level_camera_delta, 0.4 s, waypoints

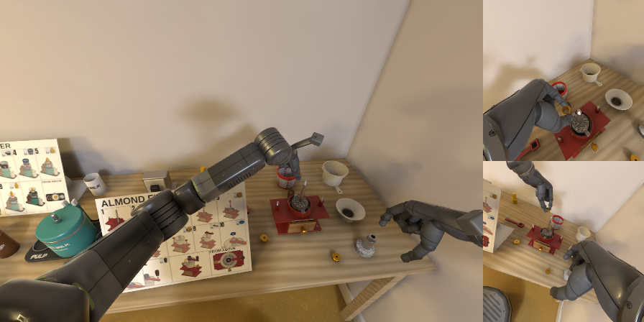R 336 409 234, -26 97 -1, -2 0 100, 45, tips 15 6 124, 15 87 125, 6 44 74, -9 40 66, -21 39 59. L 183 445 483, 42 91 -6, -15 0 -99, 7, tips 16 -30 124, 16 -60 126, 7 -45 63, -10 -43 56, -22 -42 51. Base. Camera 692, 0 63 78, 100 0 0

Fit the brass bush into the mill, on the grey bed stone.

R500500500500500500499t500500500i500500500m500500500r500500499l500500500 L528509495501499500493t501489497i501511496m500500500r500501500l500500500 B500500500
